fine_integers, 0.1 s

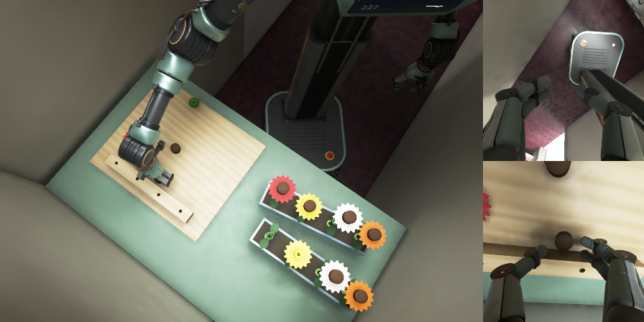R 376 -627 55, 5 0 -100, 45 89 2, 51, tips 0 -34 145, 12 34 147, -12 34 146. L 54 254 12, 0 3 -100, 1 -100 -3, 39, tips 0 29 145, 12 -28 147, -12 -28 147. Base. Camera 626 -365 1168, -25 1 -97, 2 100 1
37624,-62721,5486,7210,30031,153,5099,0,-3450,14524,1151,3353,14656,-1152,3366,14649,5446,25353,1187,-31133,-176,-57,3946,0,2878,14545,1152,-2779,14673,-1151,-2779,14673,0,0,0

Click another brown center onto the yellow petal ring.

37628,-62760,4656,7209,30032,155,4400,0,-2950,14524,1152,2853,14657,-1151,2866,14649,5443,25351,1188,-31135,-176,-61,3966,0,2942,14614,1152,-2798,14701,-1152,-2798,14701,2,-4,-2
